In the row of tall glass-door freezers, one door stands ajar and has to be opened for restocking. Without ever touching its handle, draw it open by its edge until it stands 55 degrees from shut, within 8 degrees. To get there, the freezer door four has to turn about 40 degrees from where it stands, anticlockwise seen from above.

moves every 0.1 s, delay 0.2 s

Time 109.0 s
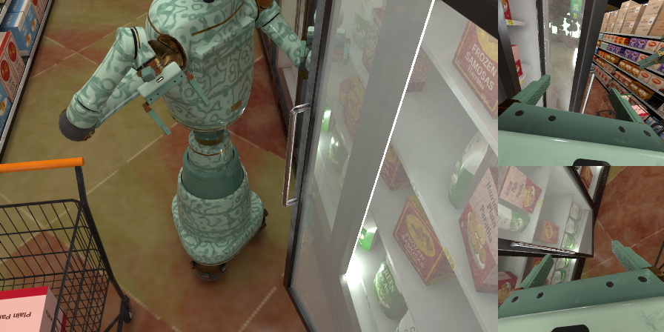C547 R459690464558573463423533444110e382707476 L548688523482507402402505518110e553751605

hold
R504498502498500500500
R510495503496500501500
R518491506494500502500 L500499501
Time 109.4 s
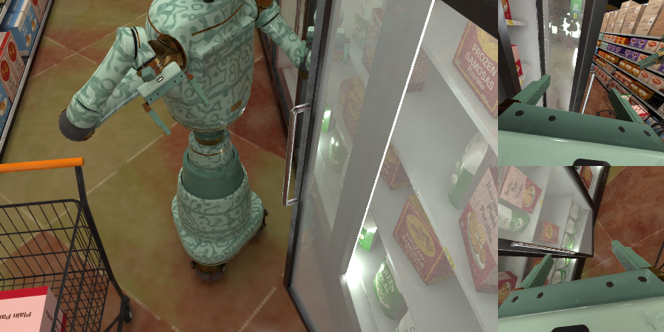C547 R460690464557572462423531444110e382706476 L548689523482507402402505518110e553751605

R525488509491500502500
R533485513488500502500
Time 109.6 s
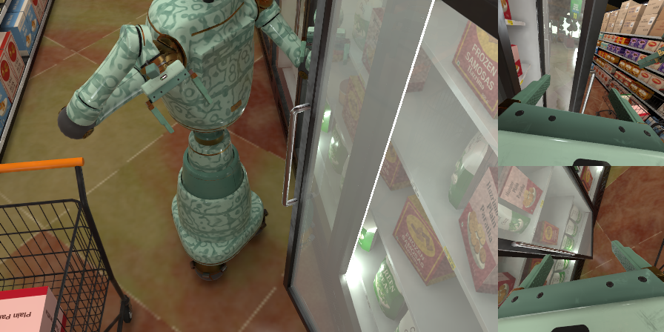C547 R464687465556572458423527443110e383701475 L548688523482507402402505518110e553751605

R541484518486500502500
R545484521486499501500
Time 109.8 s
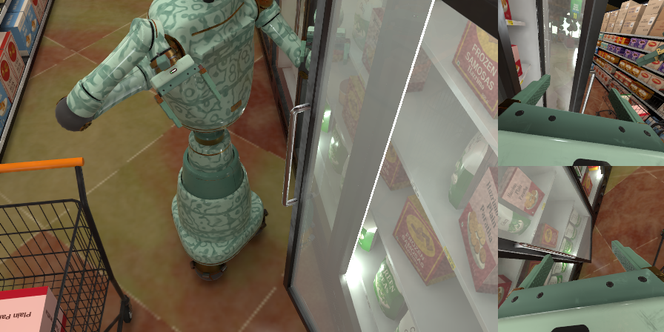C547 R470685467555569453422522441110e384691475 L548688523482507402402505518110e554751605

R547486522486497500500e529443504
R548487523487496499500e535449504
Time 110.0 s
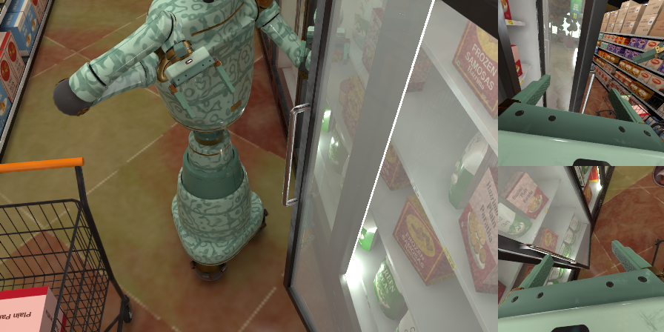C547 R482681473554564445422513439110e388676476 L548688523482507402402505518110e553751605

R549488523489495498500
R550488522490494497500
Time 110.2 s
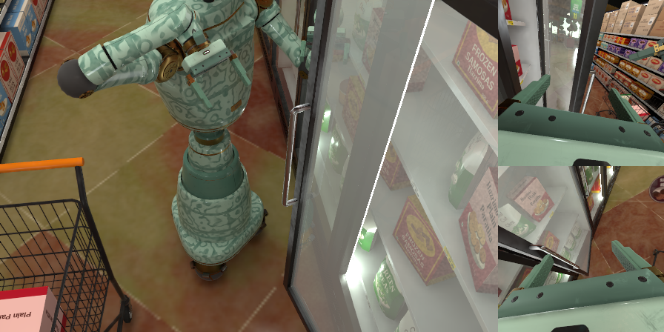C547 R489680476555559441423508437110e396665477 L548688523482507402402505518110e553751605

R551488521490494496500
R551488519491493495500e544475508
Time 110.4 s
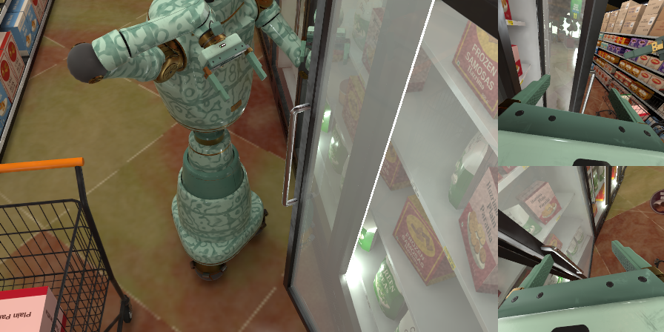C547 R500677481558554439426505433110e405656479 L548688523482507402402505518110e553751605

R552487517492492495500e543482506
R548488514493493495500e538487506
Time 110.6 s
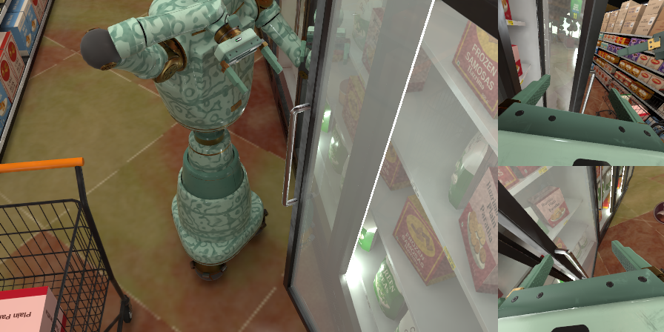C547 R511675485562548438429502430110e414650481 L548688523482507402402505518110e554751605

R541488510495494495500e532491505
R531490507496495496500e523496503
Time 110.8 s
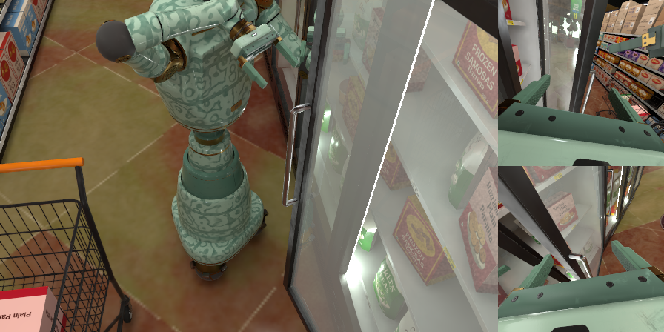C547 R523672489567542439433500426110e423646483 L548688523482507402402505518110e554751605

R523492505497496497500
R514495503498497498500 L499500500
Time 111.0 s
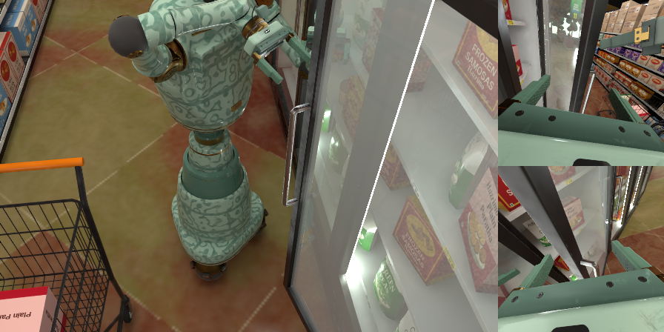C547 R529670490570539441436500424110e428645484 L548688523482507402402505518110e554751605

hold
hold
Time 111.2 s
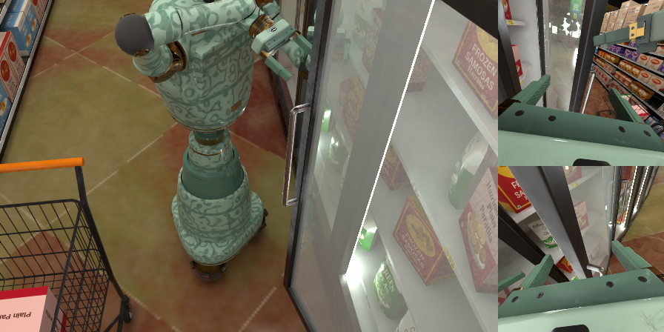C547 R532670490571538441437500423110e431645484 L548688523482507402402505518110e554751605

hold
hold
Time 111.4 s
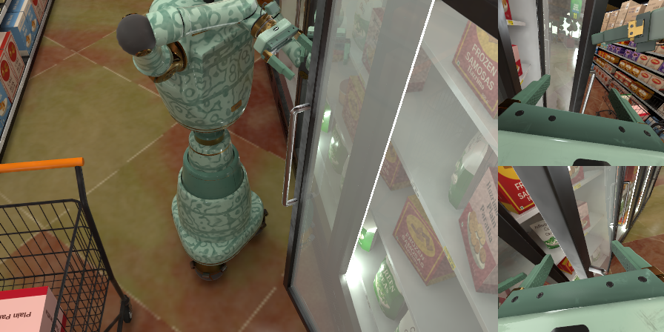C547 R532669490572538442437500422110e431645484 L548688523482507402402505518110e554751605

hold
R505502497
R511504494
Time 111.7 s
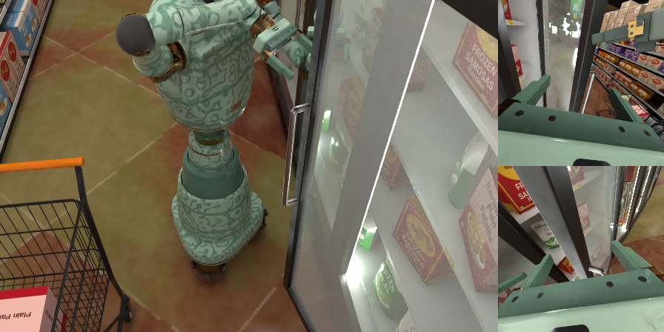C547 R532669490572538442437500422110e431645484 L548688523482507402402505518110e554751605

R517505490
R520503487
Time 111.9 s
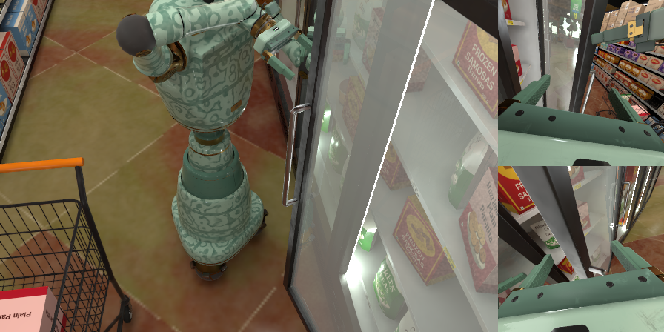C547 R533670490572538442437500422110e432645484 L548688523482507402402505518110e554751605

R517502485
R511500485
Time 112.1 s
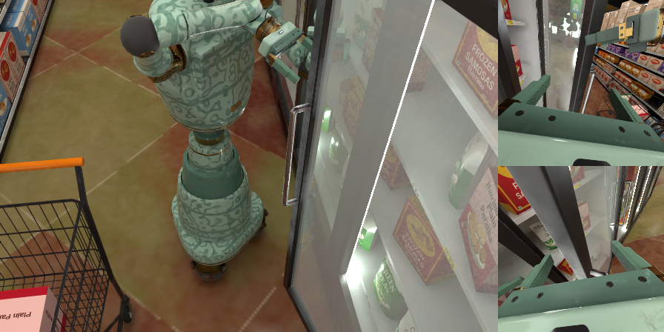C547 R538671487572538442437500422110e435646483 L548688523482507402402505518110e554751605

R501500488
R492499491
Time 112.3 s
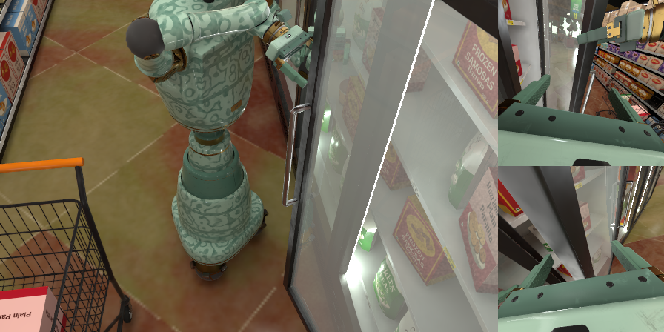C547 R542671483572538442437500422110e437647482 L548688523482507402402505518110e554751605

R487499493
R484499494e485507492
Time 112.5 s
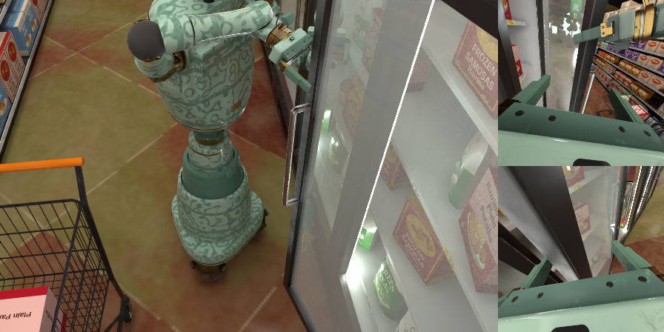C547 R541672481572538442437500422110e435648481 L548688523482507402402505518110e554751605

R479500493
R474500490
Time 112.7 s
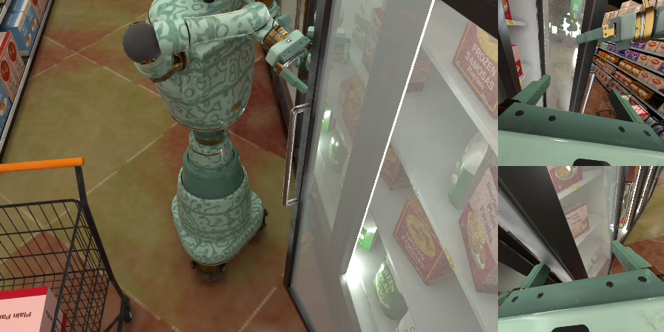C547 R538671480572538442437500422110e432649480 L548688523482507402402505518110e553751605

R467500486
R461500483
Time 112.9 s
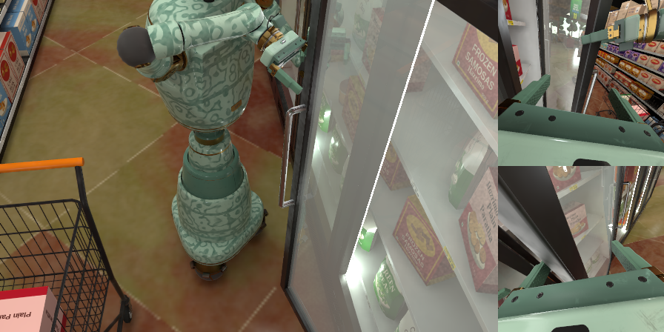C547 R532671478572538442437500422110e426651478 L548688523482507402402505519110e553751605

R456500480
R453500477
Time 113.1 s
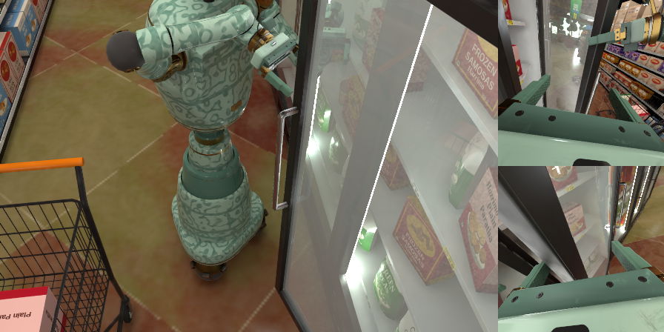C547 R526671475572537442437500422110e418655476 L548688523482507402402505519110e553751605

R452500475
R453500473e457544494
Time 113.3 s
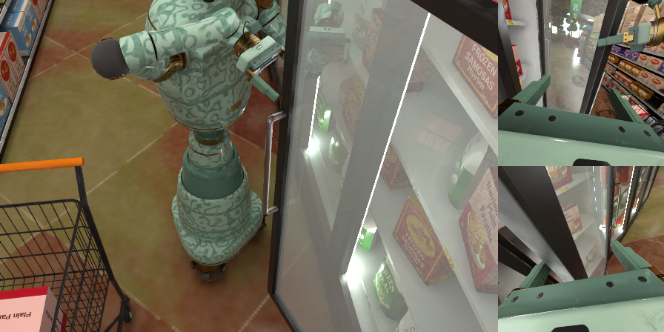C547 R517671471572537442437500422110e407661475 L548688523482507402402505519110e553751605

R454500472
R455500470
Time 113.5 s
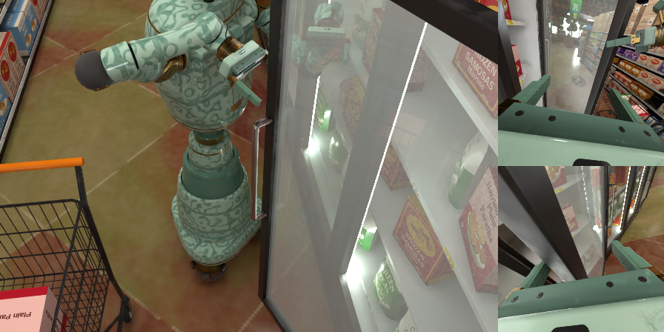C547 R504671464573537442438500422110e398670474 L548688523482507402402505519110e553751605

R456500468
R457500467
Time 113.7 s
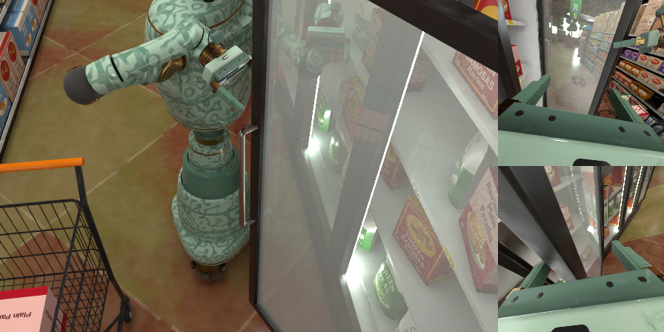C547 R495671458573537442438500422110e390681473 L548688523482507402402505519110e553751605

R457500465
R458500465
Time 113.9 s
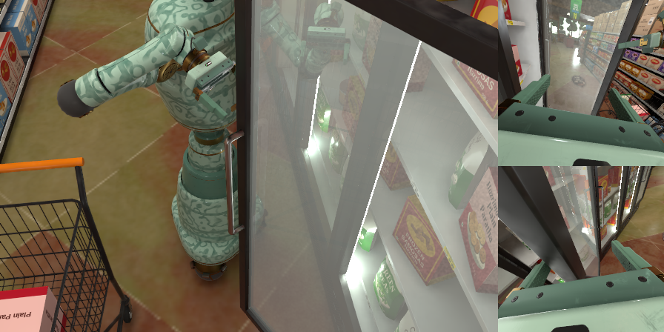C547 R485671451573537442438500422110e385691474 L548688523482507402402505519110e553751605

R460500463
R461500462
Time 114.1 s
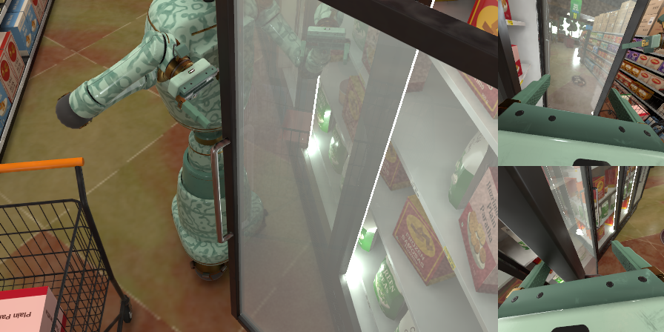C547 R479671445573537442438500422110e383700475 L548688523482507402402505519110e553751605

R461500461
R462500460
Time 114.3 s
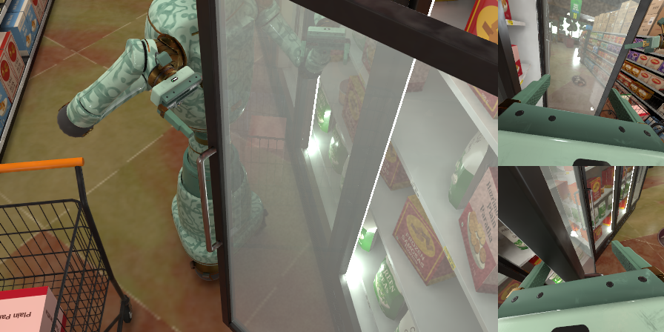C547 R470671438573537443438500421110e382707476 L548688523482507402402505519110e553751605

R464500460
R466500460
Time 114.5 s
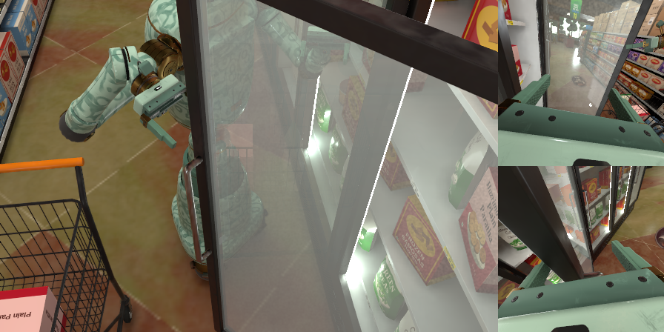C547 R462671429573537443438500421110e382710477 L548688523482507402402505519110e553751605

R469500463
R472500465
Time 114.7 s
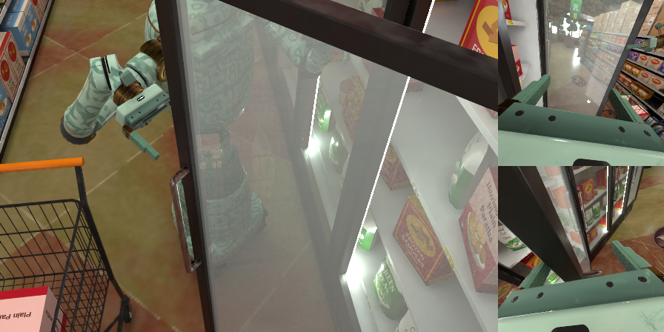C547 R455671421573537443438500421110e381711477 L548688523482507402402505518110e553751605

R477500470500500500500
R481499474
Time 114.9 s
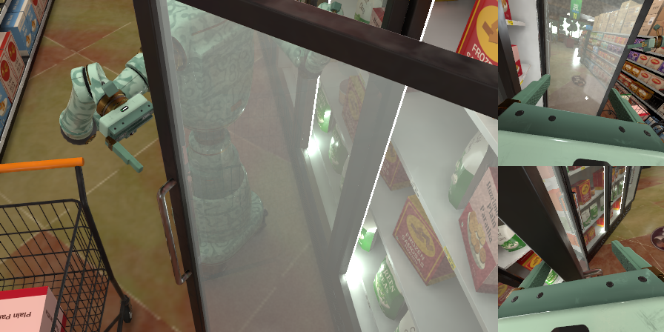C547 R448672413573537443438500421110e381710477 L548688523482507402402505518110e553751605

R485499478500501501500
R488500482
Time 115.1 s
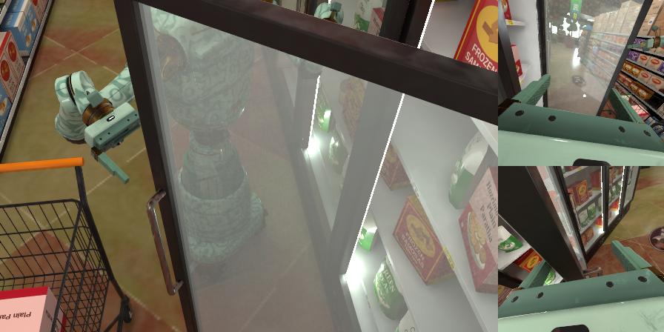C547 R443671405573537443439500421110e382708477 L548688523482507402402505518110e553751605

R492499487
R494499492
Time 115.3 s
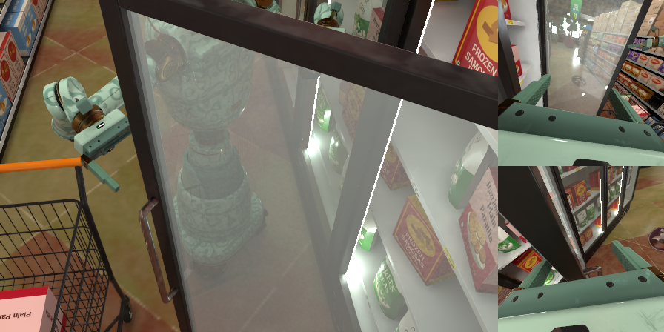C547 R441671402573538443438500421110e382706476 L548688523482507402402505518110e553751605

R497499496
hold
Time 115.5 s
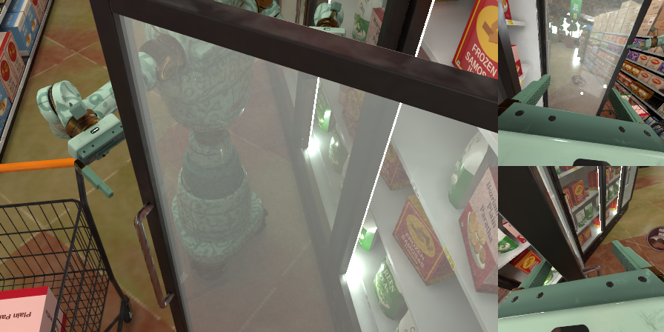C547 R439671399573538443438500421110e382705476 L548688523482507402402505518110e553751605

hold
hold
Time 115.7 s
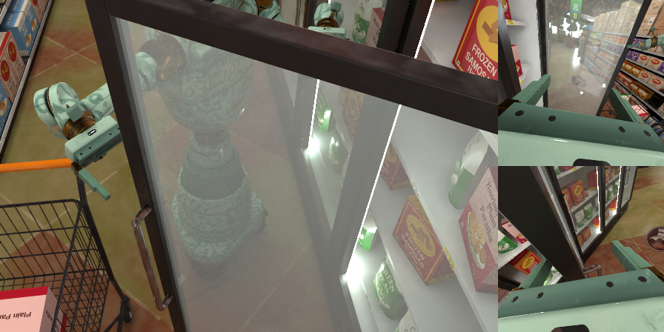C547 R439671398573538442438500422110e382705476 L548688523482507402402505518110e553751605

hold
R495499507
R489498513
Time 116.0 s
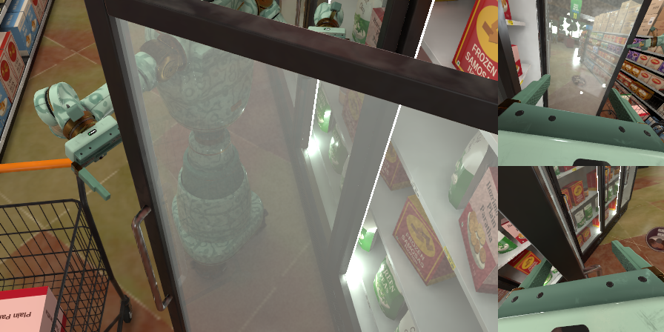C547 R439671399572538442438500422110e382705476 L548688523482507402402505518110e553751605

R481497519
R475496524e494512506
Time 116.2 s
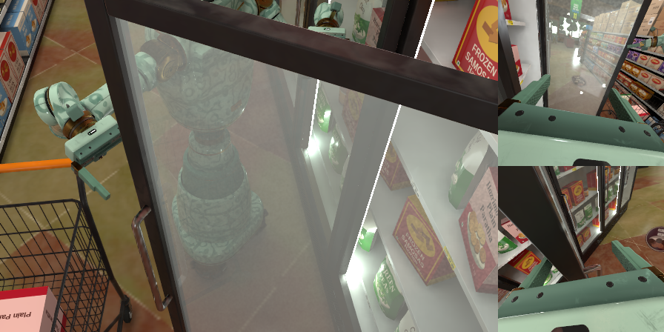C547 R437671401572538442438500422110e382707476 L548688523482507402402505518110e553751605

R472496525
R472495524
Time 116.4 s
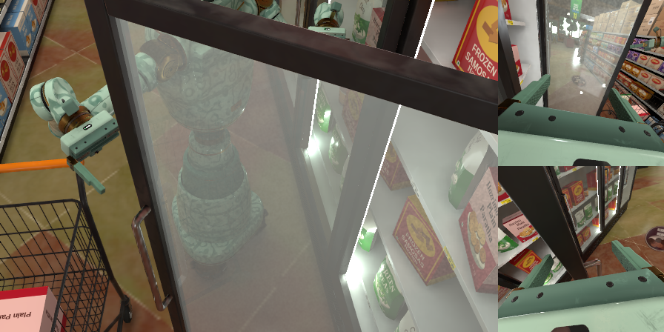C547 R433671405573537442438500422110e381710478 L548688523482507402402505519110e553751605

R477496519
R483497514
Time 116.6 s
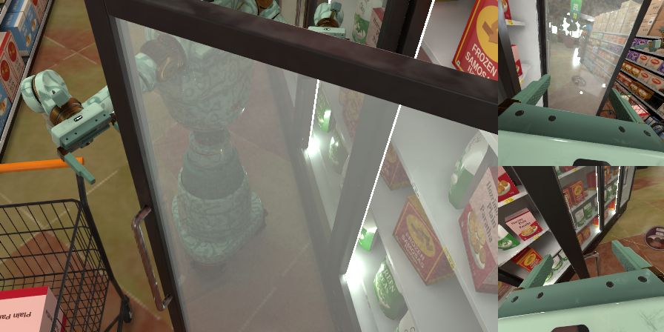C547 R427670410573537442438500422110e380712479 L548688523482507402402505519110e553751605

R491498508
hold
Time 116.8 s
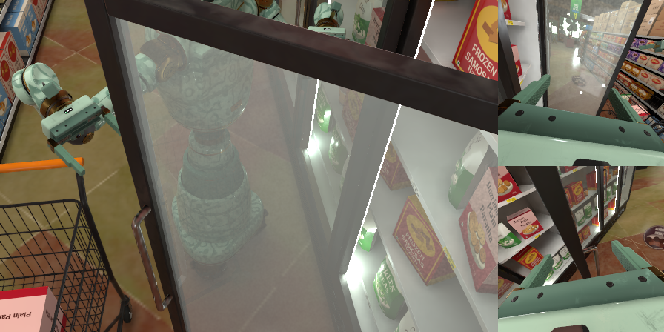C547 R421669414573537442438500422110e379713480 L548688523482507402402505519110e553751605

hold
hold
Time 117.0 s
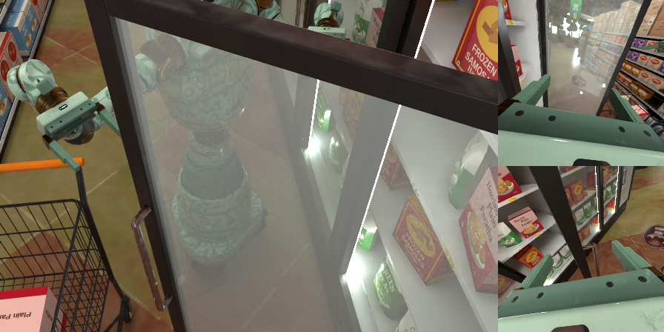C547 R421669415573537442438500422110e379713480 L548688523482507402402505518110e553751605

R500500500
hold
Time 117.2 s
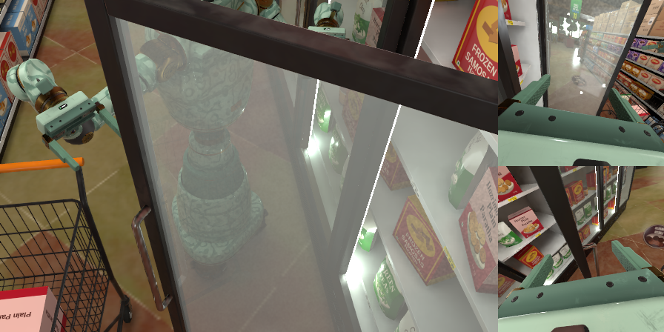C547 R421669415573538442438500422110e379713480 L548688523482507402402505518110e553751605

hold
hold
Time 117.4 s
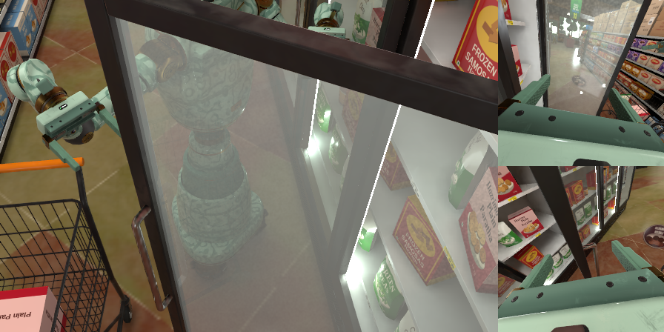C547 R421669415573538442438500422110e379713480 L548688523482507402402505518110e553751605

hold
hold
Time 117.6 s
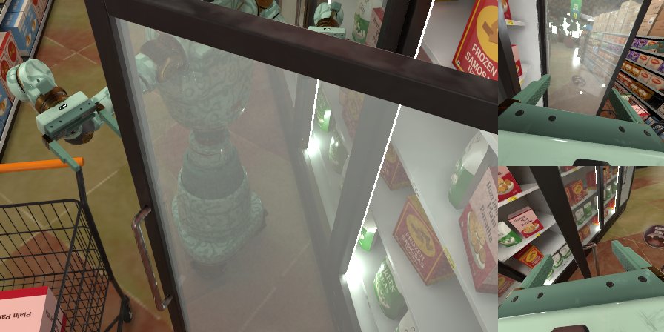C547 R421669415573538443438500422110e379713480 L548688523482507402402505518110e553751605

hold
hold
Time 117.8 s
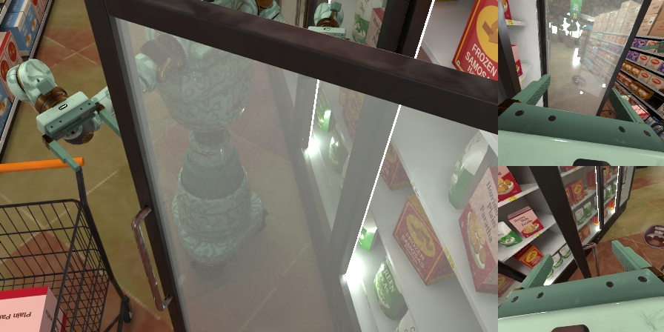C547 R421669415573538443438500422110e379713480 L548688523482507402402505518110e553751605

done
